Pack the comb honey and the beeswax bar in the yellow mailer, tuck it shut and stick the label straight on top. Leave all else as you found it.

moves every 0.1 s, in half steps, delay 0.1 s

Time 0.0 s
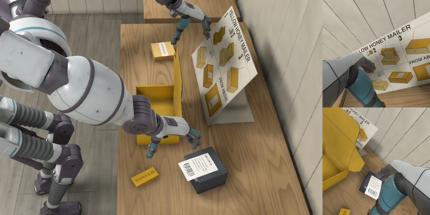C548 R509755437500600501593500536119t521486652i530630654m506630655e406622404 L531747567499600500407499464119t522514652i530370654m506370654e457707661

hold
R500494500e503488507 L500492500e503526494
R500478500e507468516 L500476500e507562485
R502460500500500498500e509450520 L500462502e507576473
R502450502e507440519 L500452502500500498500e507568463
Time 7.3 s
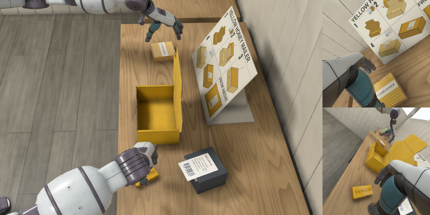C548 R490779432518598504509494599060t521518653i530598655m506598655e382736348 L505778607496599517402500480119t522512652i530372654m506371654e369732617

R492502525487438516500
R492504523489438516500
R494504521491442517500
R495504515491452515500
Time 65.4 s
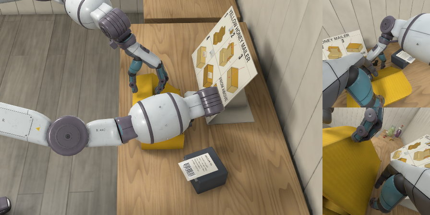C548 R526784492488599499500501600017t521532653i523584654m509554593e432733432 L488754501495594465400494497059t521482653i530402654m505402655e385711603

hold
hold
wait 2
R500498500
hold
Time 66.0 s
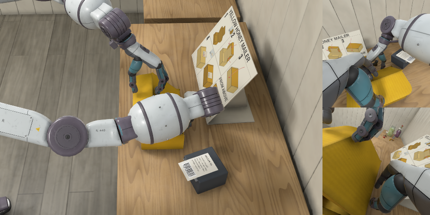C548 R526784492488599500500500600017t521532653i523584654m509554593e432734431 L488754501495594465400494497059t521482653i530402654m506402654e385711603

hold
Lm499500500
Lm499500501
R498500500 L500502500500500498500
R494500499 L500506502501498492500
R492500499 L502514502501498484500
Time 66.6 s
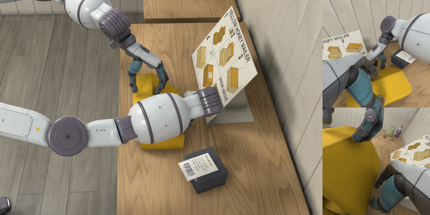C548 R526784492488599500500500600017t521532653i523584654m509554593e432734431 L488754501496594466400494497059t521482653i530402654m505402655e385711603

R492500499 L500520502501498474500
L498524502500500467500
R498500502 L498526500500500465500
R498500502 L502528500500500465500e477548516
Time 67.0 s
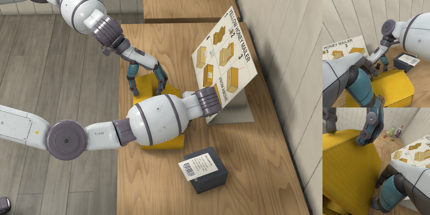C548 R524784492488599500500500600017t521532653i523584654m509554593e431735429 L489757501512593466401511496060t522482653i530402654m505402655e381716607

L509532497501500474500
Ri499501501 L514532499501500484500
Rt502501500 L520528500
L522524502500500500500
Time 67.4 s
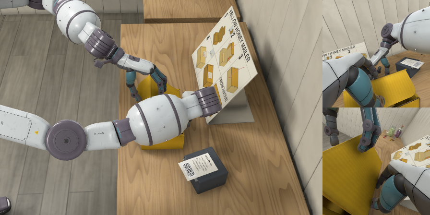C548 R524784492488599500500500600018t520531653i523584655m509554593e431736429 L491763501529590467405530497061t522484653i530402654m505402655e378725609

L524520502499500506500t499498501
L522518500499500508500t499497501
Rt503501500 L516518501499500508500
L510520502t499495500
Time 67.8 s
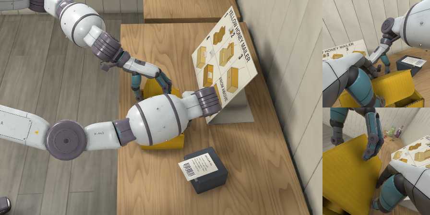C548 R524784492488599500500500600018t520531653i522585655m509554593e431736429 L495767501526591466404526497063t521486654i530402654m505402655e379726606

Ri500500499 L504522501500498498500t500494500e498508498
L500520500501498494500t500492499
L500512500501500494500t500490499
Lt500495499i500502500m500502499
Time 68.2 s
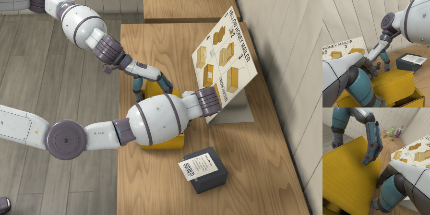C548 R524784492488599500500500600018t520531653i523584655m509554593e431735429 L496771501525591466403526496066t521488654i530402654m505402655e379726605

Rt504501500 Lt501490500i500506500m501505499
Lt501485499i500510499m501507498
L502506500t500490500i500505500m500504500
L496510499499500504500t500497500i500497500m499500500
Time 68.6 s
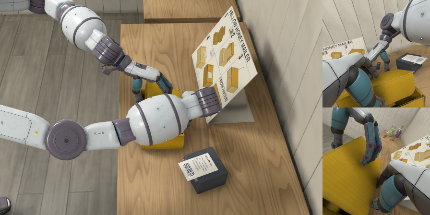C548 R524784492488599500500500600018t521531653i523584654m509554593e431735429 L496771501526591467404527497063t521488653i530408654m506402654e379727605

L492514499501500508500t500501500i500492501m499499501
L486516500500500512500m499500500
R503496496t504502500 L480516498498500512500t500499500i500497500
R512486488500502500500i499501500 L474514499499500508500m500502500
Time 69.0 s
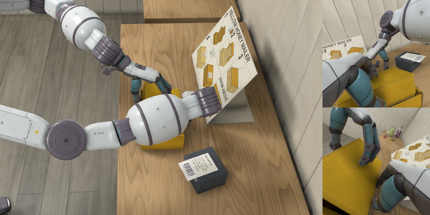C548 R524784492488599500499500600018t521531653i523584654m509554593e431735429 L494772501523592467403523497069t521491653i530403655m505399655e379726605

R520470479t499500500i500501500 L472512499
R516448468500504500500i500500501e509468481 L476516500500500500500t500499500m500504500
R507438459498508498500t497499500i500499500 L482524499501500496500t500498500e488518508
R500446443498522498500i500499500 L488526498499500492500m500505499e486522508
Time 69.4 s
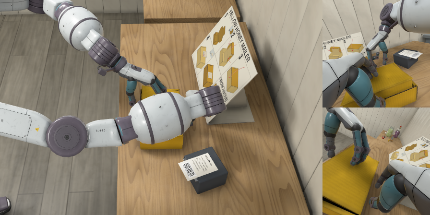C548 R527777488488599500501500600017t523533653i523585655m509554593e433731428 L489775501521592466402521497068t521488653i530403654m505398655e377728608

R491458437498532498500 L492520497500500488500t500498500
R487470435498536498500 L494520499500500488500
R486476439499538496500 L496516499500500490500
R484480440498540498500 Lm500502500
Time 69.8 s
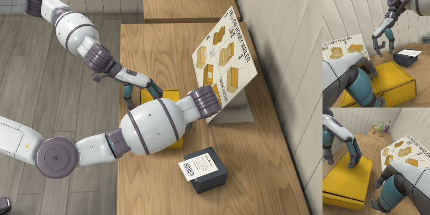C548 R526768476490600500521502598017t521532653i523584655m509554593e428734409 L487779501528590467404529497064t521487653i530403654m506401654e374734609

R484480440500538498500
R485480438501538494500
R485486438503538492500
R483492438506536489500 Lm499500501
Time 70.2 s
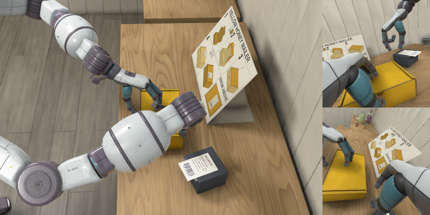C548 R523763463494600502549502587017t521532653i523584655m509554593e419737390 L487780501530589466405531497064t521486653i530403654m506402654e373736609

R482500440508534487500
R480506444511532484500
R479510448512532480500 L500502500m500499500
R478516449512530478500e420500413
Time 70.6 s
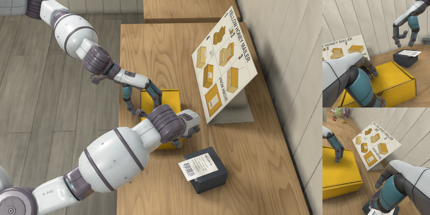C548 R519762451505600508569491572017t521532653i523584655m509554593e406740372 L487780501530589466405531497063t521486653i530403654m505402655e373736609

R480520452514526476500
R480522452517524475500 Lm500499500
R480524454517524475500
R480526454515526474500e425486440
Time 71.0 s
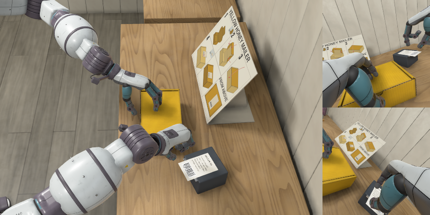C548 R515766441524596515579472554017t521532653i523584655m509554593e389739355 L487780501530589466405531497064t521486653i530403654m505402655e373736609

R481528458515524472500e431480445 Lm500498501
R485534469515518470500e438498461
R489542482515510470500e445544488 Li500499500m500499500
R497548491515504470500e447592515 Lm500499500
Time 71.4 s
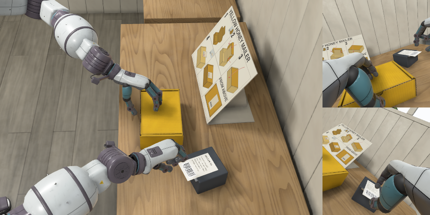C548 R512770433545587520579450536017t521532653i523584655m509554593e375737344 L487780501530589466405531497064t521486653i530403654m505400655e373736609

R505550497513502472500e449616536 Li500497500m500498499
R508542499510502475500e460608544 Lt500499500
R510528500505502483500
R506518501502502490500 Lm501500500
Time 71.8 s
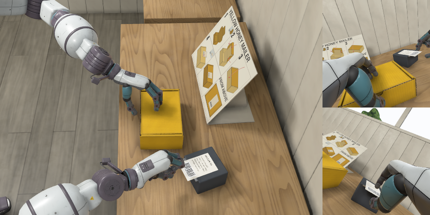C548 R513778432562574528568432529017t521532653i523584655m509554593e365756349 L487780501530589466405531497066t522486653i530400654m505399654e373736609

Lt500499500
hold
Lm500501500
hold
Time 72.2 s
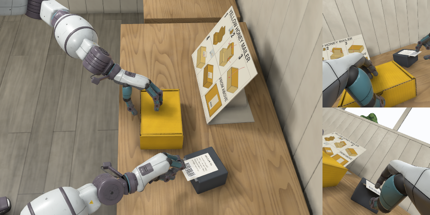C548 R514780432565571528565429528017t521532653i523584655m509554593e363761352 L487780501530589466405531497066t522485653i530400654m506399654e373736609

hold
R506500501t500504500i500497500
R515500505t500505500i500496500 L500502500
R523500510i500495500 L500506500
R526498513t500504500i501495500
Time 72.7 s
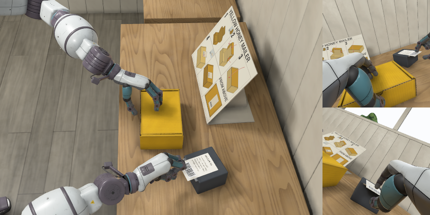C548 R515780433565571528565429528013t521535653i523582655m509554593e365761353 L487780501530589466405531497065t522485653i530400654m506399654e373736609

R525500510t500504500i501495500 L500506500
R523500508t500504500i501495500
R515500507t500504500i500495500
R508500503t500504500i500495500
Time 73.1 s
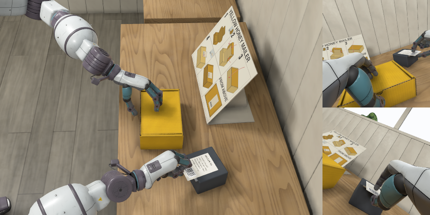C548 R520780435565571528565429528005t522540653i524576655m509554593e370761355 L487781501530589467405531497065t522485653i530400654m506399654e373737609

Rt499504500i500495500
Rt500504500i501495500
Rt500504500i501495500 Lm499500501
Rt500505500i500499500
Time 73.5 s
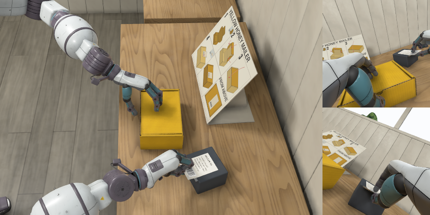C548 R521780435565571528565429528000t521544653i524571655m509554593e370761356 L487781501530589467405531497065t522485653i530400654m506399654e373737609

Rt500502499i500497499m500500499
Rt500504498i501493497m500500497
Rt501507497i502489496m500499496
Rm500500496
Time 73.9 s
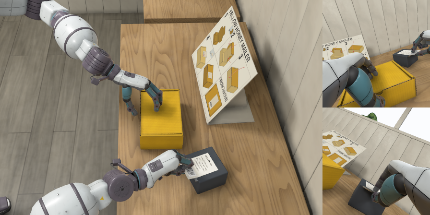C548 R521780435565570528565429528000t521547653i524570655m509554592e370761356 L487781501531589467405531497065t522485653i530400654m506399655e373737609

R500500500m500500496 L502500500t500498500i500502500m500502500
R500490500m500500496 L504484501t500494500i500506500m500506500
R500478500m500500496 L508466501502502502500t500491500i500509500m500509500
R498470500m500500496 L513452506504510501500t500489500i500511500m500511500e515448509
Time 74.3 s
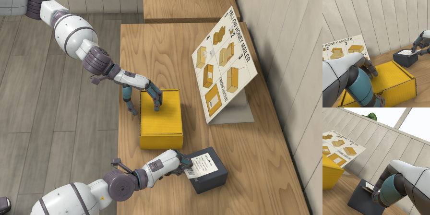C548 R522779436565570528565429528000t522549652i525568655m509554587e371761356 L487780501530589467405531497062t522484653i530402654m506401655e373736609

R496464499m500500496 L518454511508518501500t500489500i500511500m500511500e518430511
R498458500m500500496 L525464519512526502500t500490500i500511500m500511500e519420509
R502450500m500500496 L529480521514530502500t500490500i500510500m500506500e519416505
R502440498m500501497 L530486524514532502500t500492500i500504500m500506500
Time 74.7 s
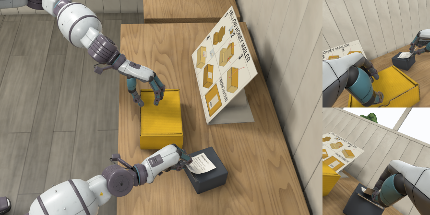C548 R521772435565571528565429528000t522549652i525565654m509554582e372757353 L491771503525591468405530510035t522471653i530415654m506415655e377723611

R499434504502502500500 L528490523513534504500t499496500i500503500m500504500
R490434521502504498500m500501499 L528488523513534504500t500501500i499500500m500501500
R482444544503508496500e504534525 L530488526514532502500t500497499i500504499m500502499
R473462572505514493500e501576553 L532488526514532502500t500498500i500501500m500501500
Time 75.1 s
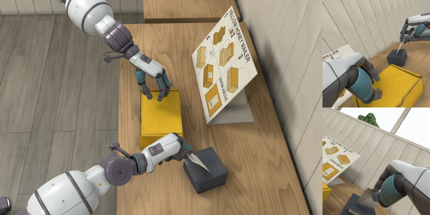C548 R521759437566570527565429526000t522549652i525565654m509555579e374752352 L496769508516595473410525536023t521464653i530421654m506421655e381705609

R465478595508518491500e496614589 L530490524514534502500t500497499m500502499
R459488604508522489500e491636620 L528492523514534502500t500495499i500502500m500502500
R457490606508522487500e489636642 L528490523514534502500t499500500i500500501m501500500
R456496608508522487500e485626656 L529490521516532503500i500499500m500499500
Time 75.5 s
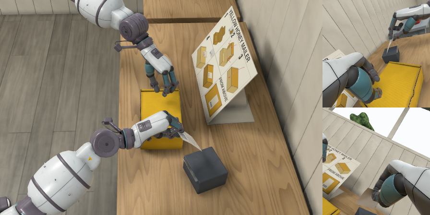C548 R514752455573565522563424515000t522549652i525565654m509555579e373773368 L502767513509598480421519559018t522461653i530422654m506422654e385704603

R456500608508522489500e479614665 L527492519516532503500t500502501m500499500
R456504608508524489500e469600673 L529488521516534501500
R456510608508522487500e458586677 L526492523516534503500
R458516608508522487500e451570676 L527492521516532503500
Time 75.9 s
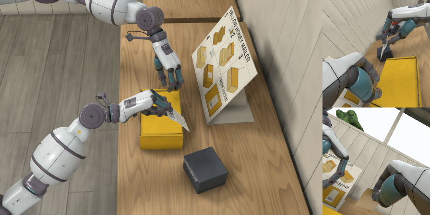C548 R505751476580558514558419500000t522549652i525565654m509555579e369797401 L508764518503599489438511578020t521462653i530422654m506422654e391707592

R460518601508520489500e450552658 L525494519514530502500
R468514580505516493500e469528606 L520494514512524502500
R478510555503512494500e491508549 L513496508510516500500
R491504527e501500514 L508496503
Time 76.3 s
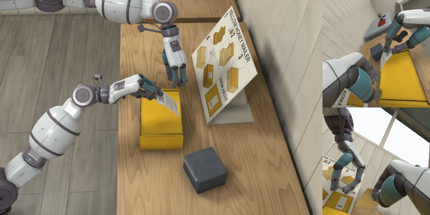C548 R497754496586551506552415487000t522549652i525565654m509555579e360808431 L513763523500600497457503590020t521462653i530422654m506422654e397705576

Re502500502
hold
hold
hold
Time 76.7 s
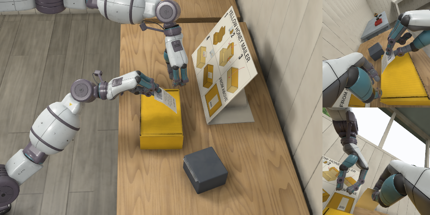C548 R496754499587550504550415485000t522549652i525565654m509555579e361808433 L514762523500600500460500592020t521462653i530422654m506422654e398704573

R500504500 L501502496
R499520504503502496500e496500487 L501506482
R499536506505504495500e496500479 L500512465
R497544504505504495500e486504487 L501516449
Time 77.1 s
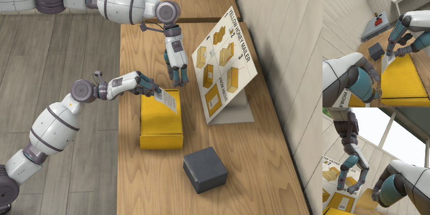C548 R496755499587549504549414484000t522549652i525565654m509555579e361808432 L514763522500600500460500592020t521462653i530422654m506422654e399704572

R495540503505502497500e478508500 L500516441
R491536503502502498500e475508502 L501516437
R488530500 L500518441500500500500
R488530500t502505499i501495499 L497524451
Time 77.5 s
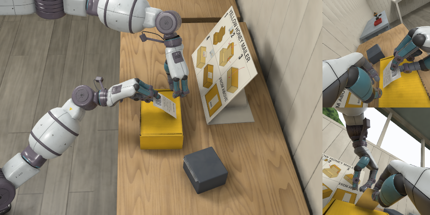C548 R495764500588547503546414480000t522549652i525565654m509555579e357809431 L514766510500600500460500591020t521462653i530422654m506422654e400706565

R488530500 L494530464
R488528500 L492534478
R490522500 L490534486
R494512501t501507498i500494498 L491532494
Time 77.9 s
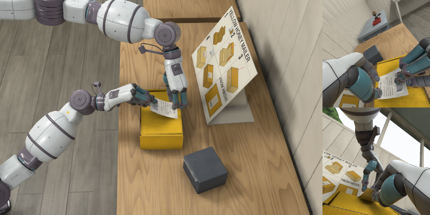C548 R492770500588547503546414480000t522549652i526565654m509555579e352810431 L513772502500600500460500592020t521462653i530422654m506422654e400709561

L496530497
L498526498
L500520498
L500520500
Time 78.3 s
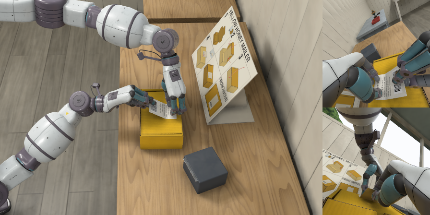C548 R492772500588547503546414480000t522549652i525565654m509555579e351811431 L512778501500600500460500592020t521462653i530422654m506422654e400712562

hold
hold
Rt501503499i501497499
Rt500499500i500499500
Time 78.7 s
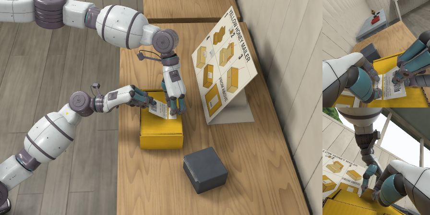C548 R491772500588547503546414480000t522549652i525565654m509555579e351811431 L512778501500600501460500592020t521462653i530422654m506422654e400713561

Ri500501500 Lt501500500i500501501
Rt500499500
Ri500502500
Rt500499500i500502500 Li500499500
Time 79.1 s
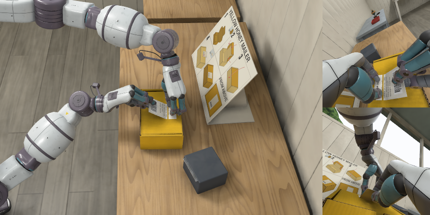C548 R491771500588547503546413480000t522547653i525566654m509555579e351811431 L512778501500600500460500592020t521463653i530423655m506422654e400713561

Rt500495500i499506500m500500501
Rt500489500i498510500m500500502
Rt500487500i498510501m500499509
Rt501489500i499507501m500499506
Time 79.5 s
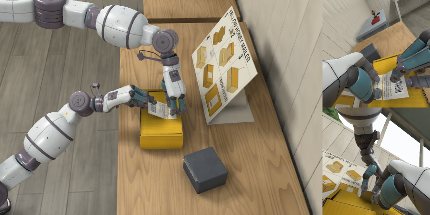C548 R491771500588547503546413480005t521539653i524574654m509555580e351811431 L512778501500600500460500592020t521463653i530422655m506422654e400713561

Rt501493500m500497506 Li501499500
R502502500i500502500m500498505
Rt502499500
Rt502501500 Lt501499500i500499501
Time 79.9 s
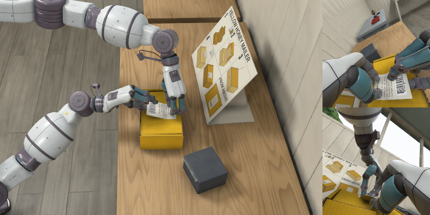C548 R491771500589546503546413480015t521531653i523579655m509552589e351811430 L512778501500600500460500592020t521463653i530422654m506422654e400713561

Rt502502500m500501502
Rt502503500 Lt502499500
Rm500501502
Rt501503501m500501502
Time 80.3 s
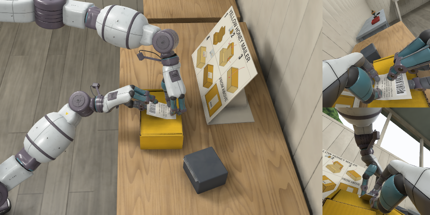C548 R491771500588546503546413480013t522533653i523580655m509553591e351811430 L512778501500600500460500592020t521463653i530423655m506422654e400713561

Rm500501501 Lt502498500
R504506501t501502501 Li499498500
R506506501
Rt500501500
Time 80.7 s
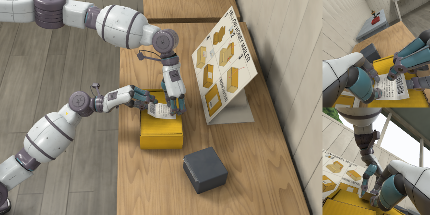C548 R491772500588547503546413480011t522536654i523580655m509554593e351811430 L512778501500600500460500592020t521462653i530422655m506422654e400713561

Li500498500
hold
Rt500500499 Li500498501
R502500500 L502520500
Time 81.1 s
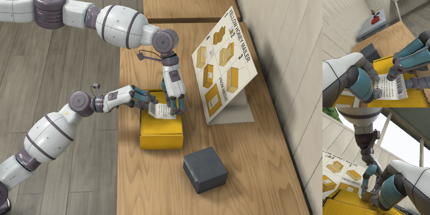C548 R492772500588547503546413480010t522536654i523580655m509554593e351811431 L512778501500600500460500592020t521462653i530421654m506422654e400713561

R498500500 L502522500t503499500
R496500499
R496500499
R496500501
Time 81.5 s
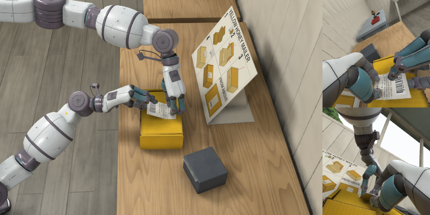C548 R491771500588546503546413480011t522535653i523580655m509554593e350811431 L512778501500600500460500592020t521462653i530422655m506422654e400713561

R494500501
R490500500
R490500500
R492500501
